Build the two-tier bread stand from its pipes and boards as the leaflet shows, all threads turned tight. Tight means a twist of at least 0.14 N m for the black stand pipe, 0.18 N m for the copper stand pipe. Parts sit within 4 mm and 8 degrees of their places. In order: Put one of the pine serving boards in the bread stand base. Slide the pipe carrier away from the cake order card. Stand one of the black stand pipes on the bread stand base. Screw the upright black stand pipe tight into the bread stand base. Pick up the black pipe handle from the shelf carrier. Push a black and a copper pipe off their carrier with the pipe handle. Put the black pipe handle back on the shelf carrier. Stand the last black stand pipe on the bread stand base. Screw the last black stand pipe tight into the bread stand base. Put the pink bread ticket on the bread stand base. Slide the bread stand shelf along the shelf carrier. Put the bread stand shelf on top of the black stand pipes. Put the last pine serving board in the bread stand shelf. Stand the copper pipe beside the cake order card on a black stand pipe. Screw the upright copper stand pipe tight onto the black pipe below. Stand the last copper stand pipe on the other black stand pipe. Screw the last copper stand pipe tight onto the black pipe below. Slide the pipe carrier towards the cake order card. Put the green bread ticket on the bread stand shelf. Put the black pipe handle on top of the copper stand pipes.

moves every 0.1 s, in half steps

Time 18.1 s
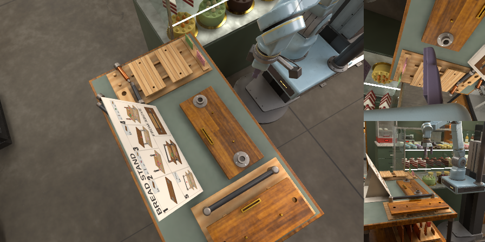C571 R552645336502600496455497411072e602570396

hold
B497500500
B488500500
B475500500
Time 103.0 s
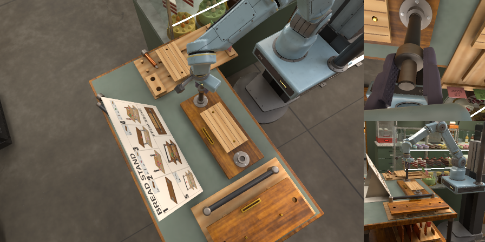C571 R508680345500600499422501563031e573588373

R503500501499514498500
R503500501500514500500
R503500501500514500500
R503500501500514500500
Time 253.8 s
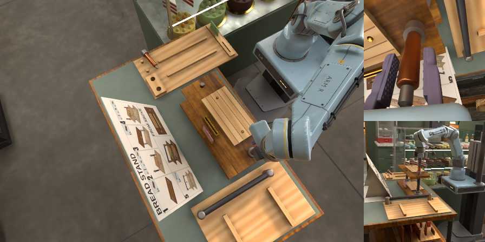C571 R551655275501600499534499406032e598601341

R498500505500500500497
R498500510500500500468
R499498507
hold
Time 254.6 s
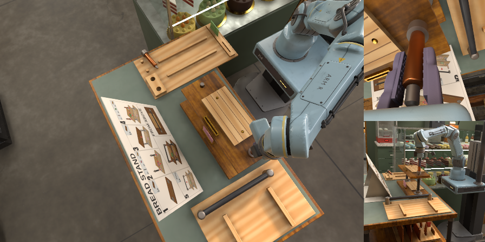C571 R551656276501600499520499402020e599600341

R491498500500598500500
R492498501500602500500
R493498503501602502500
R492498506501602502500
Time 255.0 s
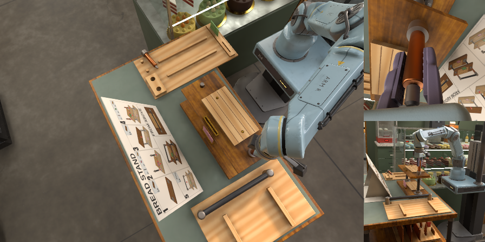C571 R549656276501600499447500415020e600602339

R493498508500602500500
R495498509501602502500
R498498510501604502500
R499498512500602500500
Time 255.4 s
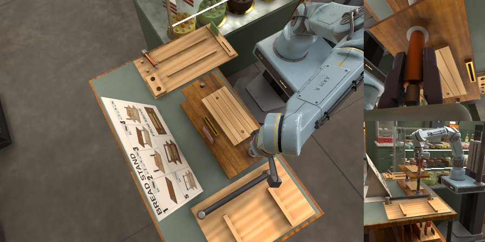C571 R547656277501600499403500477020e602602338

R500498511500602500500
R502498510500604500500
R505498511500604500500
R509498509500604500500
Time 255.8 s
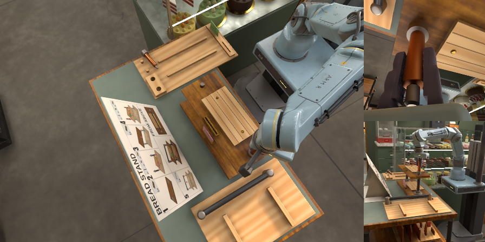C571 R547656279501600499414501551020e605603337

R510498507500604500500
R510498507500602500500
R511500504500600500500e524508489
R512498503500600500500e525512487
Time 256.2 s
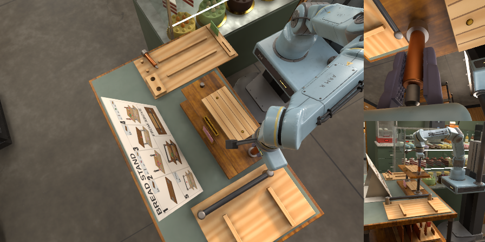C571 R549656281501600499475501597020e609603336

R513498501500598500500
R513498499500598500500
R512498497500596500500
R511498495500596500500
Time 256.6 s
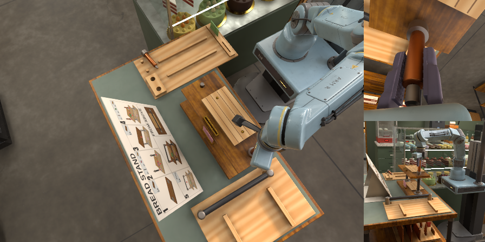C571 R551656281500600499547501588020e612605334

R510498493500596500500
R507498492500598500500
R507498490500594500500e508512488
R506498493500578500500e512520483
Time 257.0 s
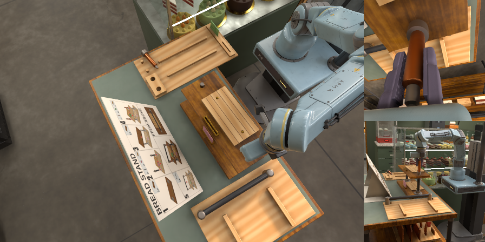C571 R552656279501600499594500535020e614607332

R505498496500542500500
hold
hold
R502498499500500500510
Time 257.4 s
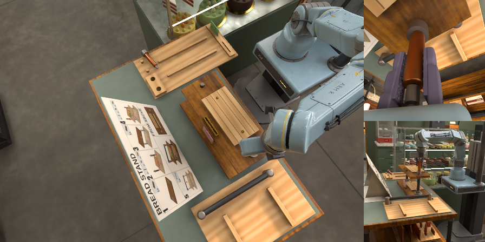C571 R552656279501600499599500516020e614609331

R502498499500500500509
hold
hold
R500502500500496500500
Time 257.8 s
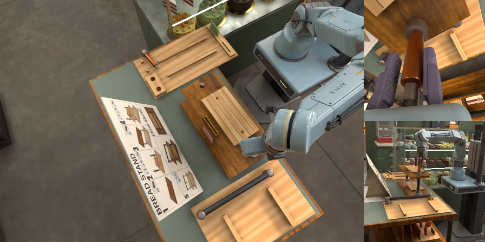C571 R552656279501600499599500516029e615609331

R502502504500468500500e493482514
R501500508500430500500
R501498513500410500500
R498502510500406500500
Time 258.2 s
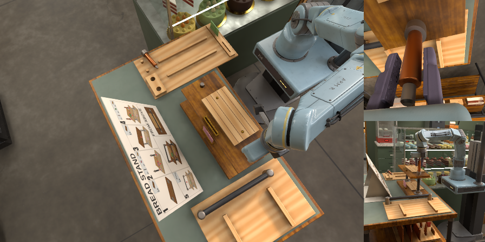C571 R553656280500600499583500556029e614605334

R493500508500404500500
R488498508500404500500
R489500505500402500500
R488500503500402500500
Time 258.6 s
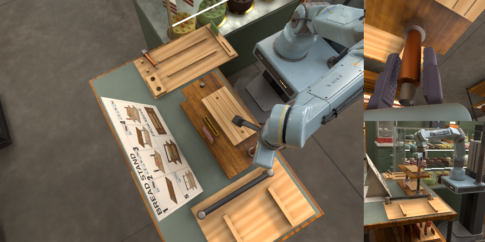C571 R551656282500600499524501597029e612603336

R488500499500402500500
R488500497500400500500
R489500494500398500500
R489500494500396500500
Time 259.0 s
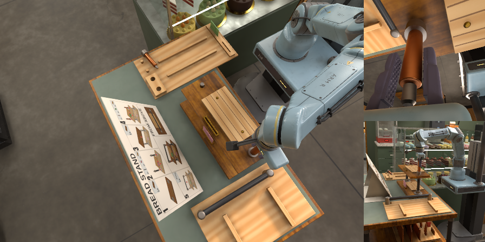C571 R548656281500600499459501591029e608603337

R492500493500398500500
R491500491500398500500
R494500487502394499500
R496500486502392499500
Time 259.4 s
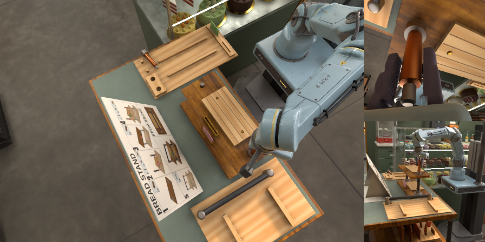C571 R546656279500600499404501527029e603603337

R501500487500390500500
R501500488500390500500
R506500489500394500500
R508500488500394500500
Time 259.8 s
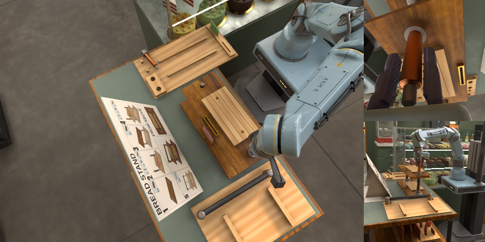C571 R547656276500600499415500447029e600603338

R509498491500394500500
R510500493502396499500
R511500495502396499500
R512500497500396500500
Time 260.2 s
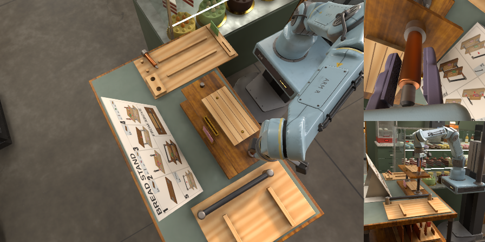C571 R549656275501600500478500402029e598602339

R513500499500396500500
R512500503500396500500
R511500504500398500500
R509498509500400500500
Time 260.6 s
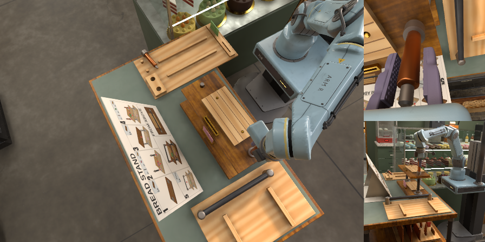C571 R552656275500600499553499415029e598599342

R505500511500402500500
R501500508500436500500
R500500504500474500471
hold
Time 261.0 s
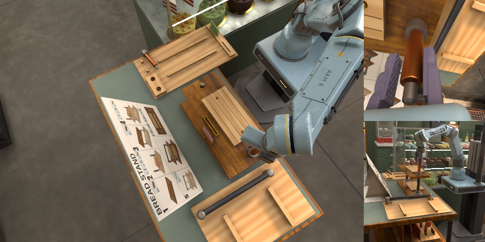C571 R552656277501600499586499450027e597597345

hold
R501500497500500500500
R501500497500502500500
R500500496500534500500
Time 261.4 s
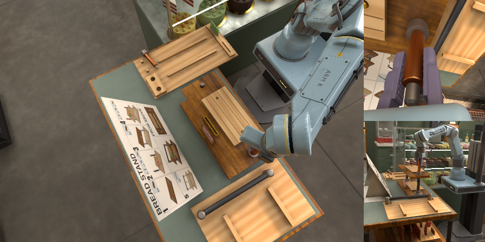C571 R552656277501600499586499449020e596597345

R497500493500576500500
R495500494500598500500
R495500494500602500500
R493500494500604500500
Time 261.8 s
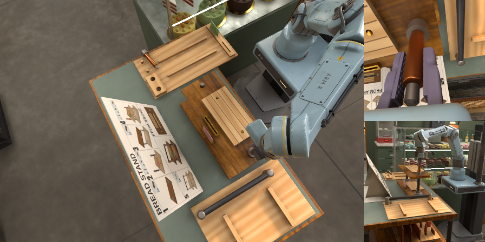C571 R551656276501600499538499407020e598600342

R494500496500604500500
R493500499500604500500
R494500501500604500500
R495500502500606500500
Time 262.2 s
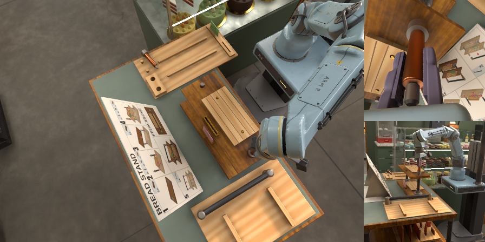C571 R549656276501600499462499408020e599602340

R495500504500608500500
R496500506500608500500
R498500505500606500500
R499500507500608500500
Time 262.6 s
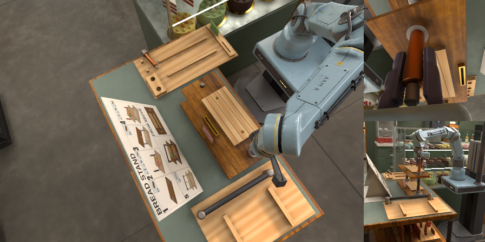C571 R547656277501600499407500464020e601603338

R501500508500606500500
R503500507500608500500
R505498506500606500500
R507498506500606500500
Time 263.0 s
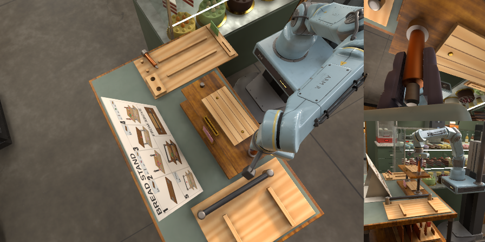C571 R547656279501600499409501542020e604603338

R509498505500602500500
R511498504500602500500
R510498502500602500500
R512498501500600500500e523510487
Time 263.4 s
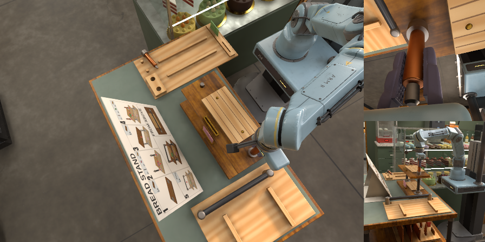C571 R549656280501600499464501593020e608603337

R511498500500600500500e524512485
R512498497500598500500
R511498495500596500500
R511498495500598500500
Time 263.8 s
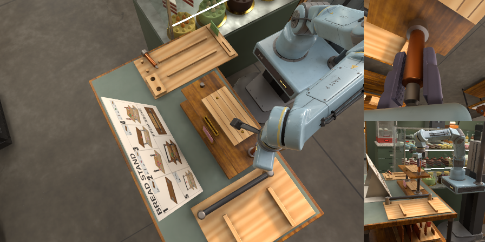C571 R551656280501600499537501593020e612605334

R510498493500598500500
R509498491500598500500
R507498490500598500500
R507498490500596500500e510522482
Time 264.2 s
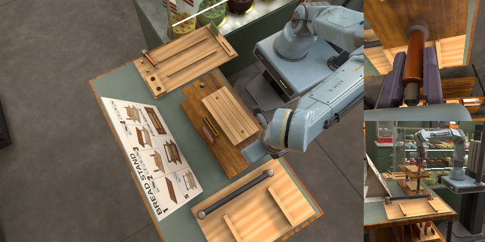C571 R552656279501600499590500544020e613606333

R505498491500592500500e514528478
R503498492500562500500
R503498497500524500500
hold
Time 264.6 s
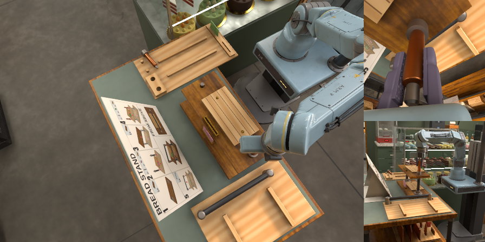C571 R552656278501600499600499499020e615610330

hold
R500500500500500500500
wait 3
R502500499500498500510
R504498498500492500509
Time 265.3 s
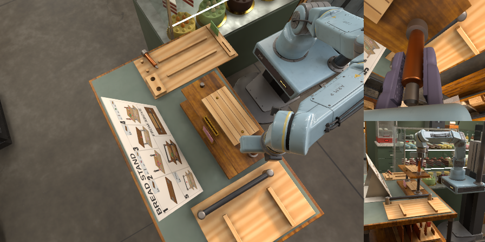C571 R552656278501600499600499499025e615610330

R505498502500458500500
R504500509500424500500
R501500513500408500500e497474519
R496500511500406500500e490472522
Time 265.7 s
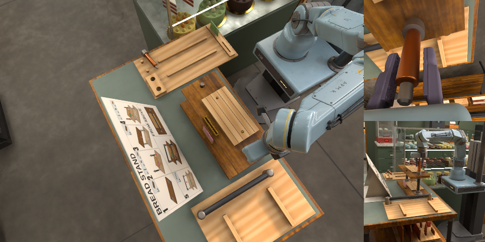C571 R553656280501600499585500553029e615607332

R492498510500404500500
R493500508500404500500
R492500506500404500500
R487500506500400500500
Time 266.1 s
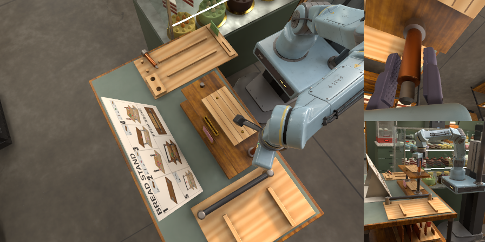C571 R551656281501600499528500596029e613604335

R487500501500402500500
R487500499500402500500
R488500497500398500500
R489500494500396500500
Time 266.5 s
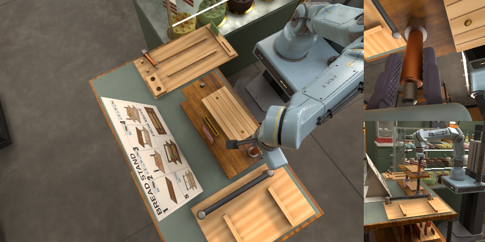C571 R548656281500600499454501589029e609603336

R490500493500396500500
R490500493500398500500
R493500490500398500500
R494500487500396500500
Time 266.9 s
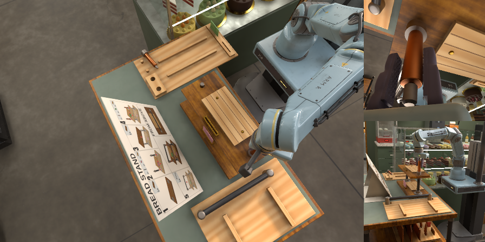C571 R547656279500600499405500530029e605603337

R499500487500394500500
R501500487502394499500
R503498488502394499500e488506499
R503502488500392500500e493504499
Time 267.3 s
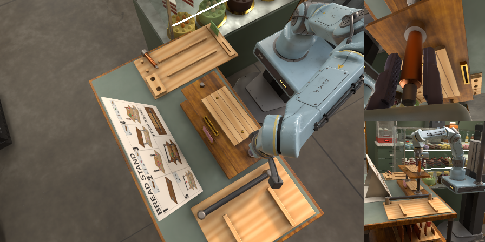C571 R547656276500600499408500461029e602604337

R508500490500394500500
R509500491500396500500
R510500493500396500500
R512500497502396499500
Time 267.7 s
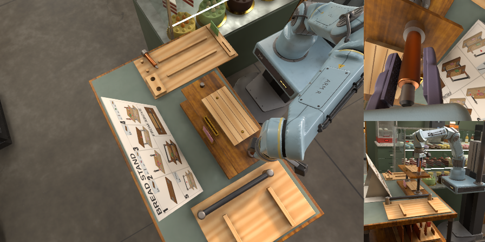C571 R549656274500600499472499404029e600603338

R513500499502398499500
R513500501500394500500
R512500503500398500500
R510500507500400500500
